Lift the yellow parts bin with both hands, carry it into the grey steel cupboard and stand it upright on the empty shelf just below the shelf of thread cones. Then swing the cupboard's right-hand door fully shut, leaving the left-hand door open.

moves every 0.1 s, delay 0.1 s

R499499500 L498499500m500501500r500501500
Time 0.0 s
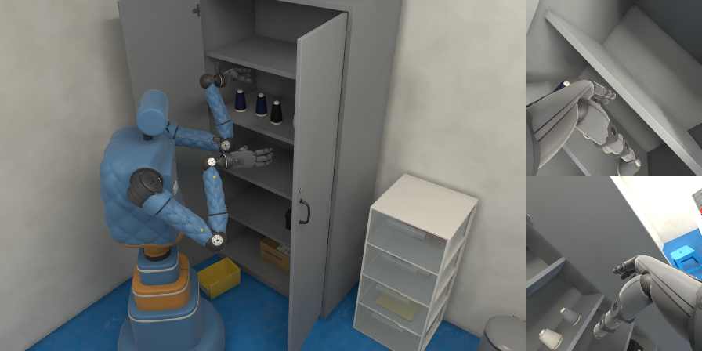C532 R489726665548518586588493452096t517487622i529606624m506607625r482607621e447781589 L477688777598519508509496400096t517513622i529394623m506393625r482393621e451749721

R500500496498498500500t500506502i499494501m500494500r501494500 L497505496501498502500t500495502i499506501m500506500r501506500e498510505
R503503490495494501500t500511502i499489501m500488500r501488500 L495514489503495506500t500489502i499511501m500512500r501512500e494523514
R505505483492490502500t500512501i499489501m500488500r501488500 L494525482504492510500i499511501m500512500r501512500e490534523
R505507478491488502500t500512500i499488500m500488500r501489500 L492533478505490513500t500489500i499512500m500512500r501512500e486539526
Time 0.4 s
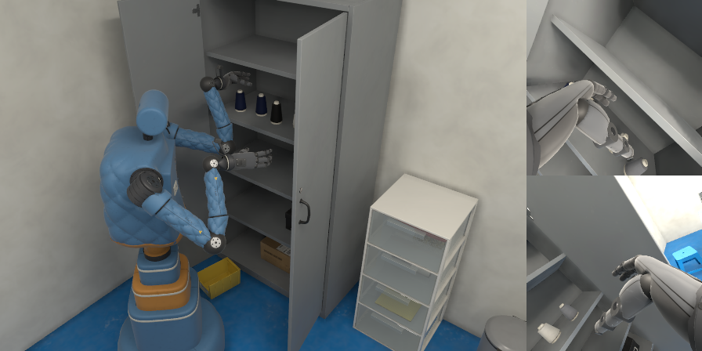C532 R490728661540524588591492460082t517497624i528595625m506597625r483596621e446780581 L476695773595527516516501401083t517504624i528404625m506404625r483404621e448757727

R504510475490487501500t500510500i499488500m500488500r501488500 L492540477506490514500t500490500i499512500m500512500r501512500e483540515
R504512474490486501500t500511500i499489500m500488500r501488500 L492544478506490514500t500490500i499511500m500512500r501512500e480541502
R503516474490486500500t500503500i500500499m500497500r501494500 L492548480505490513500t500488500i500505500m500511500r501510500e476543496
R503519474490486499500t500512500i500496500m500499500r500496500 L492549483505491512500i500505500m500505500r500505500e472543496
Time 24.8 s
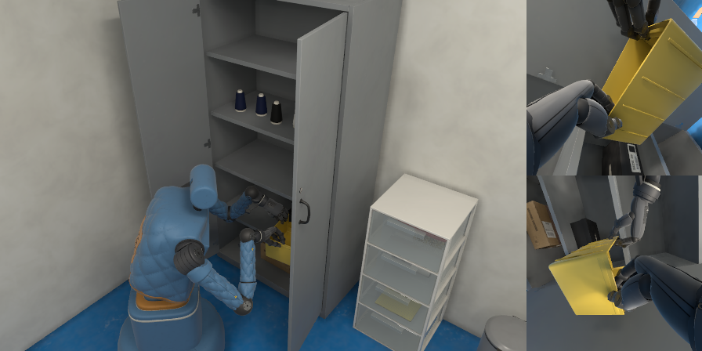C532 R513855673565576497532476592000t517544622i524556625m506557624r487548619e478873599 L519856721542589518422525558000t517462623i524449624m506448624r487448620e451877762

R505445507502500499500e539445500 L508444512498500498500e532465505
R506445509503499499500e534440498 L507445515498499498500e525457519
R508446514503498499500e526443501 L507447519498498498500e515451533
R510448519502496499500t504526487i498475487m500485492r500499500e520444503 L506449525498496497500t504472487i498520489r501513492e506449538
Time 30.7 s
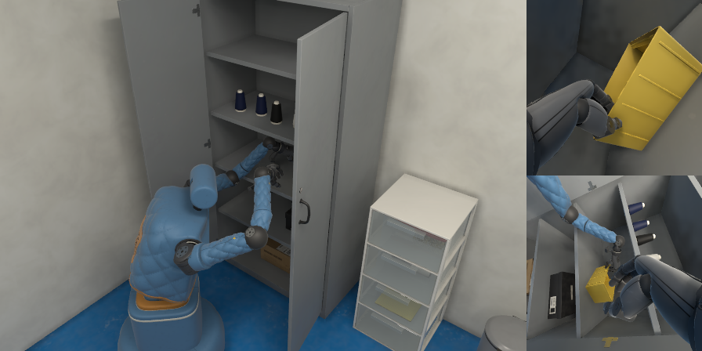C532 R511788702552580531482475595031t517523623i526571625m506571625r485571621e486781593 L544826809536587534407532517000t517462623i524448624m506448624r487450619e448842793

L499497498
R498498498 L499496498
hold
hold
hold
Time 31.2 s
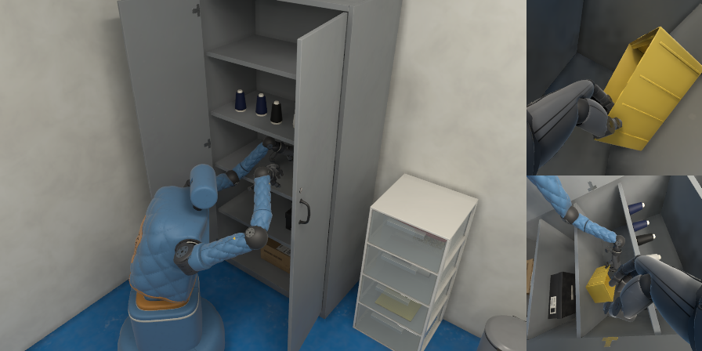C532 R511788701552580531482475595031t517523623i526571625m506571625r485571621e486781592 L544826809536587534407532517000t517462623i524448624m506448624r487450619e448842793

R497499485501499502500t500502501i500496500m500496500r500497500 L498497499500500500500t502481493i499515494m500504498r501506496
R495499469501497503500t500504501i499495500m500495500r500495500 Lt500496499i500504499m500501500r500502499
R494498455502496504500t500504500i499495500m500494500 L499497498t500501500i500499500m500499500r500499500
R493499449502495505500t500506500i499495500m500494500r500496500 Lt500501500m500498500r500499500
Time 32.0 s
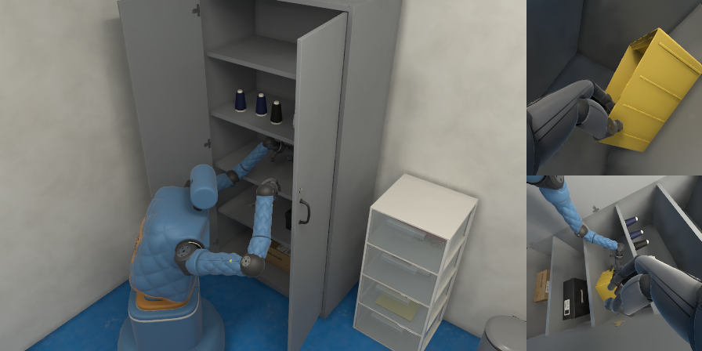C532 R506789667539583541475467591011t517532624i525560625m506559625r486562621e481796563 L544825809536587534407532517006t517466623i524443625m506444624r487445619e448841793

R494504444502496505500t500505500i499494500m500494500r500495500e483526465 L498490497502500496500t500514500i501486500m500486500r499486501
R495505445502496505500t500505500i499494500m500494500r500495500e480524467 L496480495502501491500t500508500m500490500r499489501
R495505445502496505500t500506500i500495500r500495500e477522469 L490472491503501487500t500502500m500495500r499492501
R497506445502497505500t500506499r500495500e477521473 L482474488503502486500
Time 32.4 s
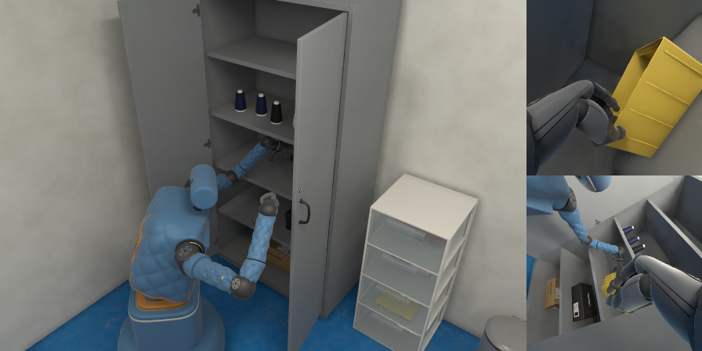C532 R504791643531583546472462588000t517538624i524553625m506552625r487556621e472806547 L542818807546581537411542519032t517478623i526429625m506430624r485431621e446843794

R499508445503497506500i500496499m500498499r500495500e477521476 L469485486502504488500r500498500
R502509445503497506500t501513495i499491496m500496497e478518480 L456498485500507492500
R505511446502497505500t502516493i499489495m500495497e478513483 L451501484500508495500
R508513447502498505500t501510496i499494497m500498498 L450498484500507496500e466518505
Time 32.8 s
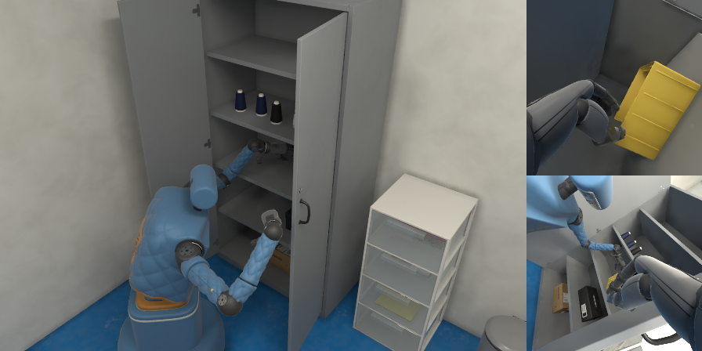C532 R504796619522583551471456585000t516542623i524551625m506550624r487551621e460814537 L526814800561572533421554527032t517477623i526429625m506429624r485429621e430851799

R515517450503499506500t501502500i500498499m500500501 L450497484499507497500e473519501
R522520454504500507500t501501499i500498499 L451496485499507498500e478518498
R529524462504501507500t501501499i500498499 L451495486499507498500
R535527470504501506500m500499499 L450493486499507498500
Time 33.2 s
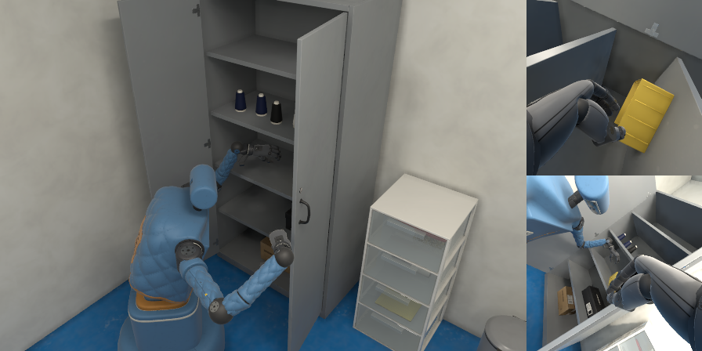C532 R513804600514581556476448582000t516541623i524552625m506550625r487551621e456818534 L505812793568569527427559535032t517477623i526429625m506429624r485429621e419859798

R540530482505502506500 L450493487499507498500
R543531493506503506500 L450492488500507498500
R543532505506504506500 L450492488500507499500
R542532514505504506500 L450492487499506499500e500506497
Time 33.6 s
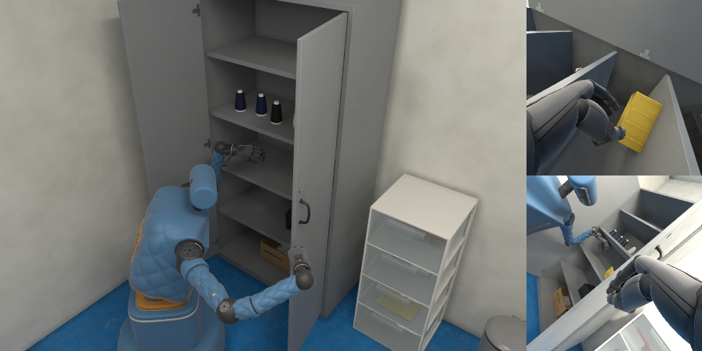C532 R531818596509577563484439577000t517540622i524552624m506550624r487551621e465824540 L483809786573566519433561542032t517477623i526429625m506429624r485429621e415864796

R539530523505504505500e530520528 L450492488499506498500
R534528531506504505500e528525530 L451492488500506498500
R528526539507504505500e523523528 L453493489500506498500e491497503
R522523543506504504500e518522526 L456493490500506499500e483497505
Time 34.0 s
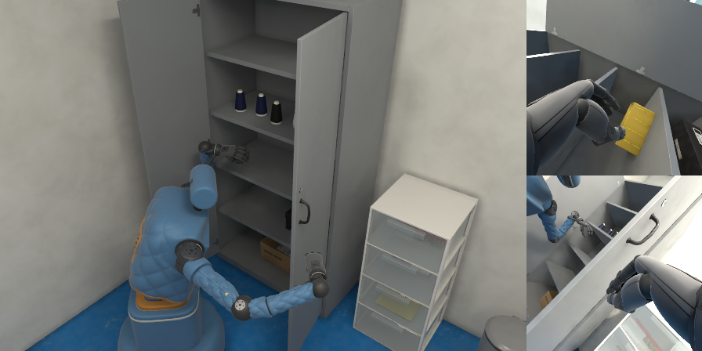C532 R547830609506571570493431572000t517540622i524552624m506550624r487551621e477833551 L463806781577562513440564548032t517477623i526429625m506429624r485429621e414865796

R515518545506504503500e514523524 L464495492500505499500e482497504
R508514544506503503500 L473496493500503499500e484499502
R502510538505502502500 L485498496e490500501
R498505529504501501500
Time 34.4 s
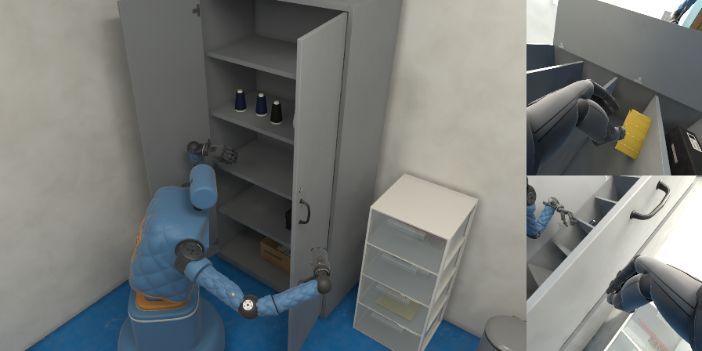C532 R551837628506566575499425566000t517540622i524552624m506550624r487551621e480841559 L451805777579561510443565551032t517477623i526429625m506429624r485429621e408864797

R497502515
hold
hold
Rt500503500
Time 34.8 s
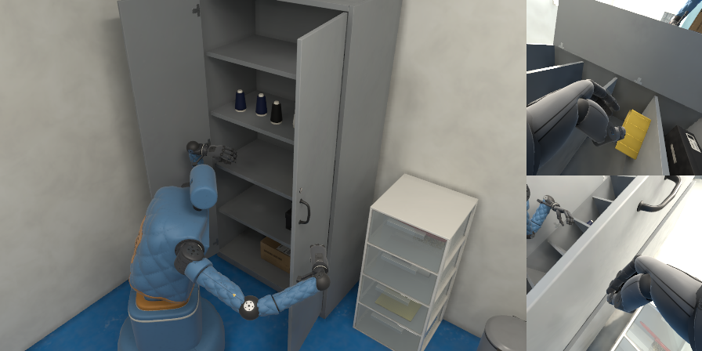C532 R550838632506565576500424565000t516541623i524552624m506550624r487551621e480843560 L451805778578561510443565550032t517477623i526429625m506429624r485429621e407864797

hold
Rt501503500i500497499
hold
L499499500
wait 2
R499499509502500500500t500502499i500497499
R499499518504500501500
R498500522505500501500
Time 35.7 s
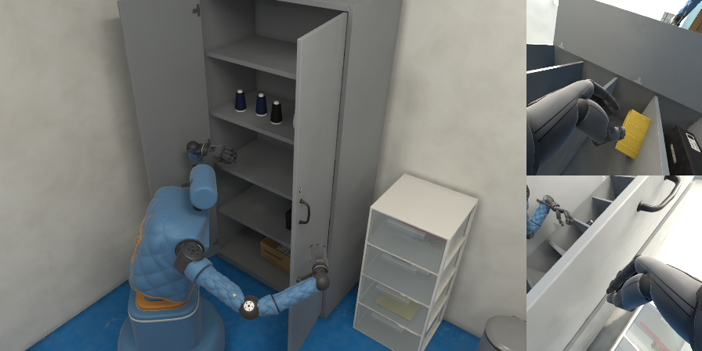C532 R550838634506563577500422563000t516541623i524552625m506550624r487551621e481844561 L451805778578561510443565551032t517477623i526429625m506429624r485429621e407864797

R496500521505500500500
R495499520504500500500e503514514
R494499520504499501500
R492500521504499500500
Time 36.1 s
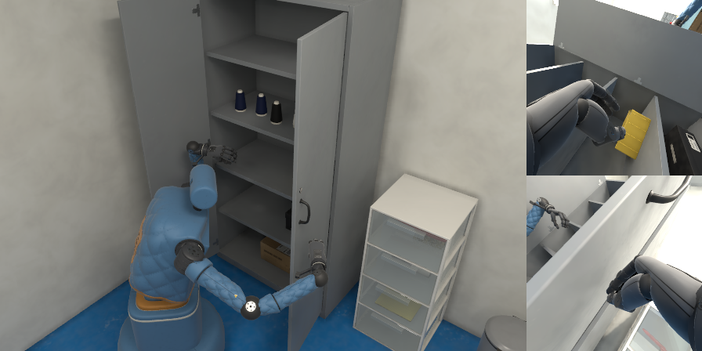C532 R549838644505558581501418558000t516541623i524552625m506550624r487551621e481850566 L451805778578561510443565550032t517477623i526429625m506429624r485429621e407864797

R490500522504499500500t501503499
R485500529504499500500
R478500537505498500500i500499500
R475500542505498500500t501503499e498515512
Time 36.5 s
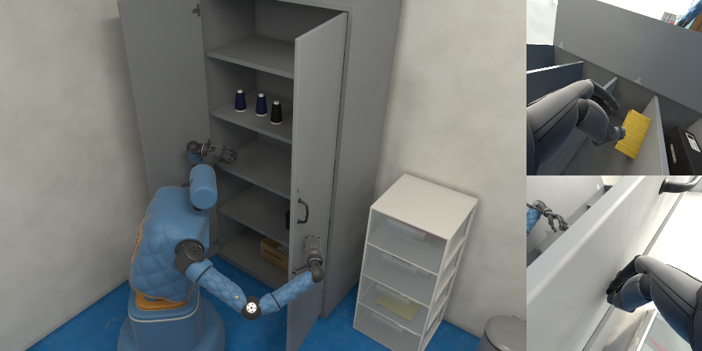C532 R544839655503553585500415553000t516540623i524550624m506550624r487551621e481855569 L452805778578561510443565551032t517477623i526429625m506429624r485429621e407864797

R476500542506499500500e499514513
R477500540506500500500
R478500540506500500500
R480499541507500499500
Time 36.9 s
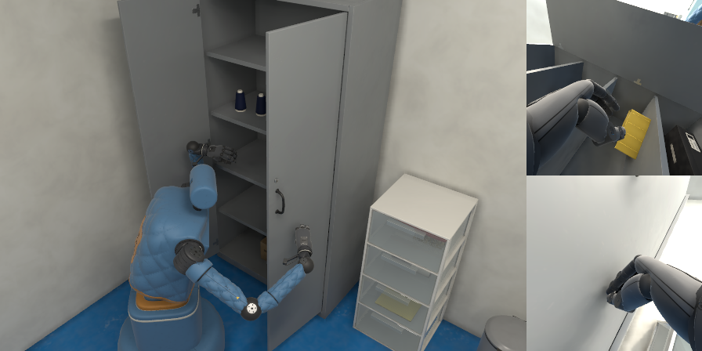C532 R534839674502546589500411546000t516540623i524551625m506550624r487551621e480862576 L451805778578561510443565550032t517477623i526429625m506429624r485429621e407864797

R481499542507500499500e501515527
R483499543506500499500
R485499543505500499500
R487498544505501500500
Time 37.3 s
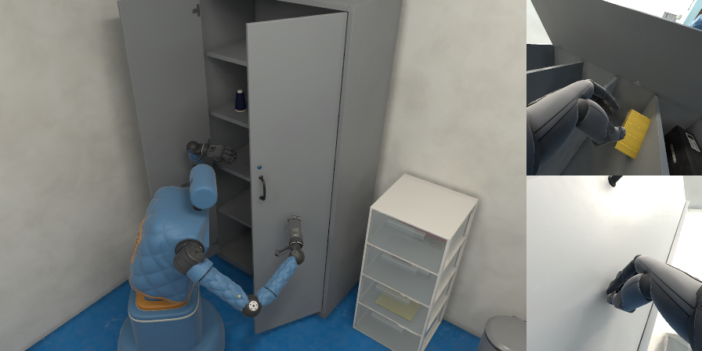C532 R526839693502537593499407537000t516540623i524551625m506550624r487551621e480868588 L451805778578561510443565550032t517477623i526429625m506429624r485429621e407864797

R490498544505501500500
R493498543504500499500e502503538
R495498541
R498496537502501499500
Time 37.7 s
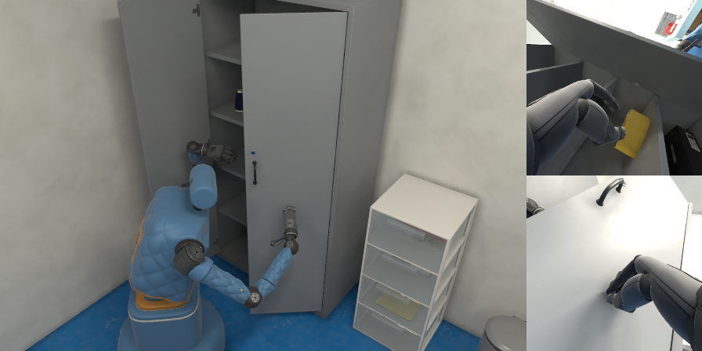C532 R523838712502531595499405531000t516540623i524551625m506550624r487551621e481870604 L451805778578561510443565550032t517477623i526429625m506429624r485429621e407864797

R499497535
R501497532
R501497530500501500500e504489528
R502497528e505486523
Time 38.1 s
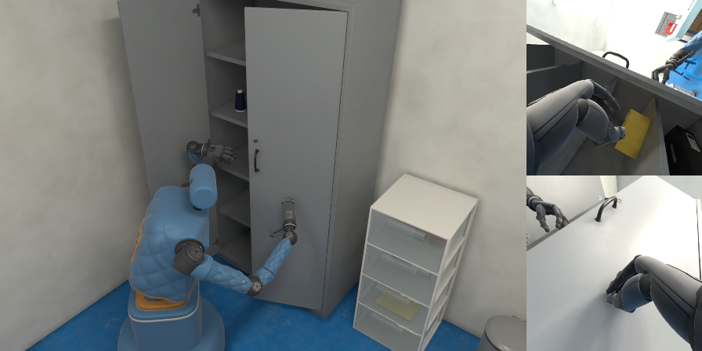C532 R523838728503530595498405530000t516540623i524551625m506550624r487550620e481867618 L451805778578561510443565550032t517477623i526429625m506429624r485429621e407864797

R504497524e505485521
R503497521500501500500e504486520
R503496519499501500500e503486518
R503496516499501500500e503487516
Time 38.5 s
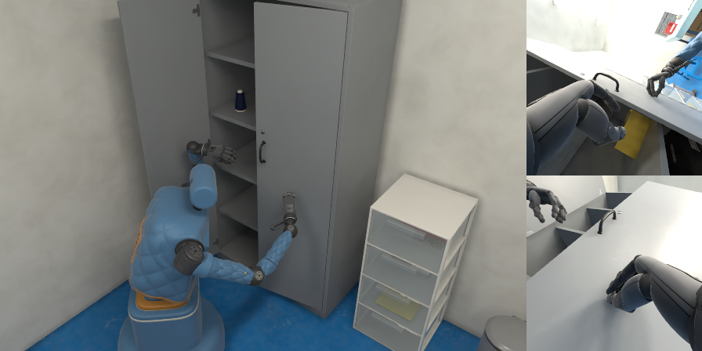C532 R525837739504530595499405530000t516540623i524551625m506550624r487551621e483861626 L451805778578561510443565550032t517477623i526429625m506429624r485429621e407864797

R502497513e503488513
R501498511500501500500e501490511
R500497508
R499498504
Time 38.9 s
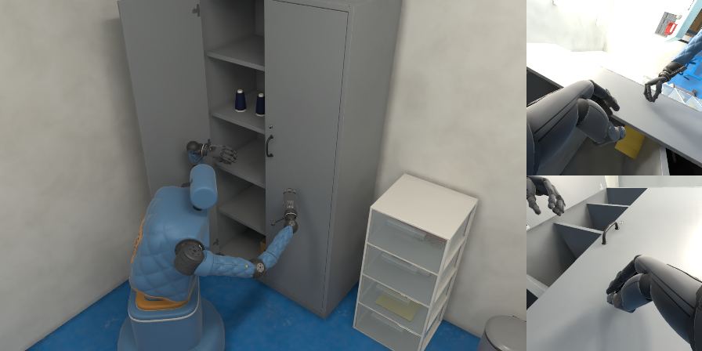C532 R526837745505531595499405531000t516540623i524551625m506550624r487551621e484857631 L451805778578561510443565550032t517477623i526429625m506429624r485429621e407864797

hold
hold
hold
hold
R492500490r500501500
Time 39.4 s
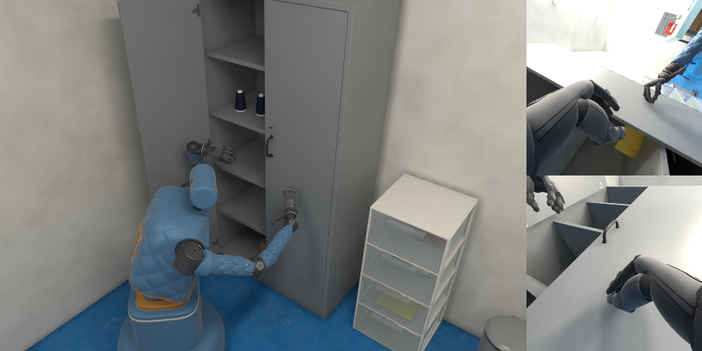C532 R526837746505531595499405531000t516540623i524551625m506550624r487551621e484857631 L451805778578561510443565550032t517477623i526429625m506429624r485429621e407864797

R484502480t500497500i500504500m500506501r499506501e503512472
R476504471t500487501i501512501m500511501r499515501e500518462
R471505466t500481501i502518501m500522501r498518500e494524460
R471506465500500500500i502516500m500517500r499512499e491523462
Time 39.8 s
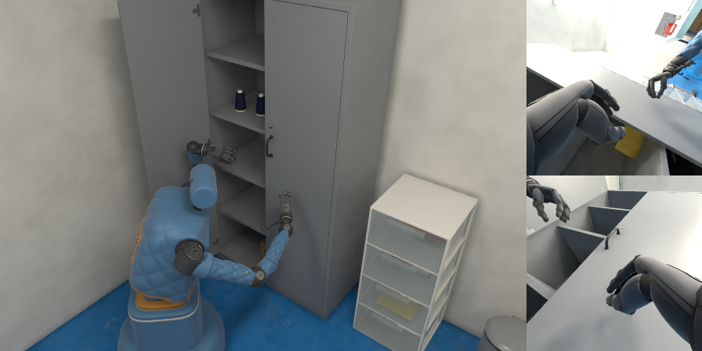C532 R517839735506531595499405531015t516530624i525562625m506561625r486564622e483865615 L451805778578561510443565550032t517477623i526429625m506429624r485429621e407864797

R474505468i501511499m500512500r499509499
R478503474
R484503481e492511482
R491501490e494507493
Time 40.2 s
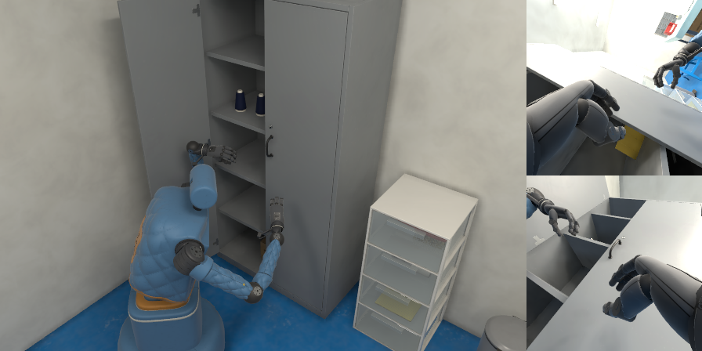C532 R508841723506531595500405531035t516521624i526572625m506573625r485573621e480870602 L451805778578561510443565550032t517477623i526429625m506429624r485429621e407864797

Re498503500
hold
hold
hold
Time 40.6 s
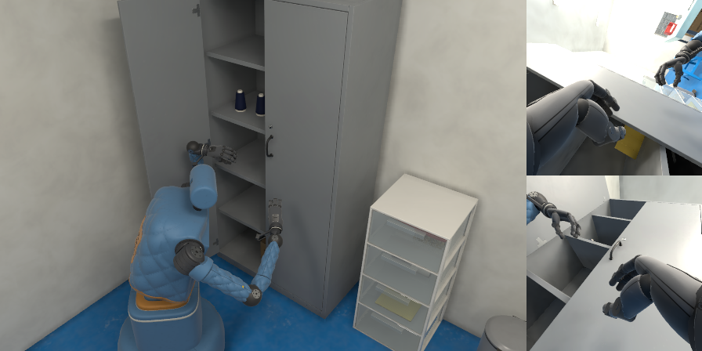C532 R507842722506531595500405531035t516521624i526572625m506573625r485573621e480871602 L451805778578561510443565550032t517477623i526429625m506429624r485429621e407864797

hold
hold
R500498499
hold
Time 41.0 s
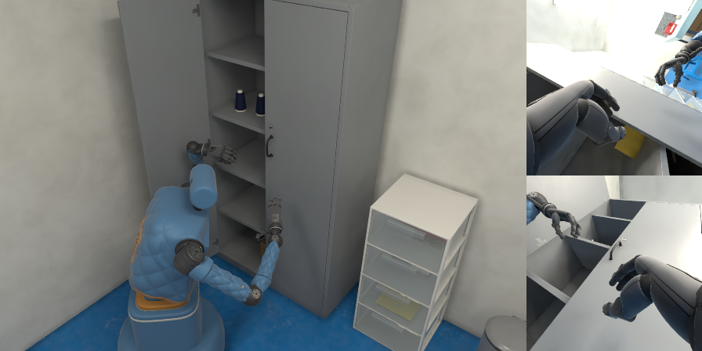C532 R507842722506531595499405531035t516521624i526572625m506573625r485573621e480871602 L451805778578561510443565550032t517477623i526429625m506429624r485429621e407864797

hold
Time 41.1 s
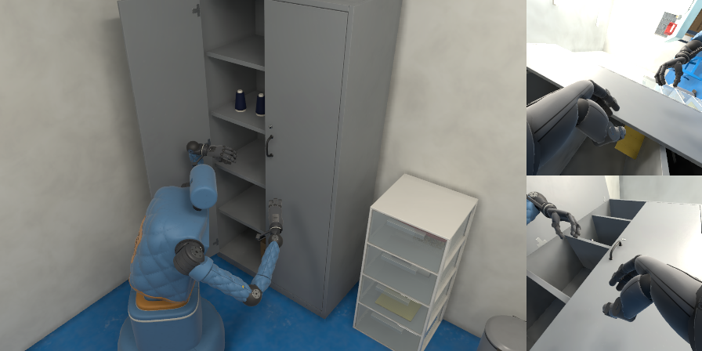C532 R507842722506531595499405531035t516521624i526572625m506573625r485573621e480871602 L451805778578561510443565550032t517477623i526429625m506429624r485429621e407864797

hold
hold
hold
hold
R499498499
done
